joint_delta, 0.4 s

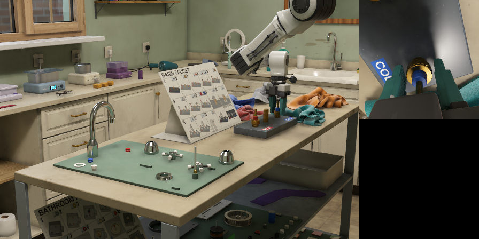R joints 34 54 77 70 -53 -89 -160, 471 -518 63, 0 0 -100, 86 -51 0, 41. Torso joints 585. Base. Camera 272 1689 529, 27 -94 -23, -96 -28 0

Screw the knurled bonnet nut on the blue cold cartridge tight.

R500500500500500500501481 B500500500
